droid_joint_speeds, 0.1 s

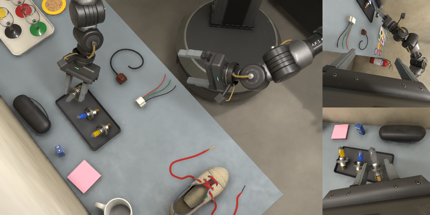R joints -59 124 27 90 -30 -15 142, 630 -585 71, 59 -24 -77, -38 -93 0, 44. L joints 85 -5 -86 57 -34 37 143, 558 -237 185, -24 -90 -37, -28 -30 91, 110. Torso joints 668. Camera 1115 -280 1327, -35 -2 -94, -9 100 1

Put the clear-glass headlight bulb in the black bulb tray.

[-0.27, 0.02, 0.02, -0.08, 0.21, -0.08, -0.01, 0.72, 0.00, 0.00, 0.00, 0.01, 0.00, -0.01, 0.00, 0.00, 0.000]
